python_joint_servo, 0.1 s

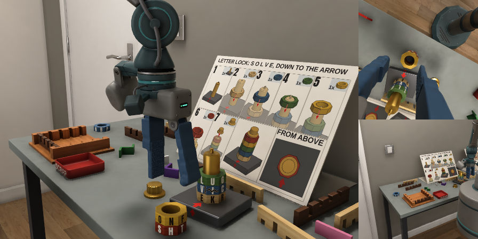R joints 9 38 118 0 24 -45, 498 -71 99, 0 0 -100, -59 80 0, 64. Torso joints 255. Base. Camera 421 -676 340, 18 95 -24, 98 -19 0
arm.servo_j([0.149, 0.667, 2.058, -0.003, 0.411, -0.784])
arm.gripper.move(0.064)
torso.move(0.255)
base.move(0.000, 0.000, 0.000)

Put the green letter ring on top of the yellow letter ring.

arm.servo_j([0.125, 0.597, 2.017, -0.003, 0.528, -0.760])
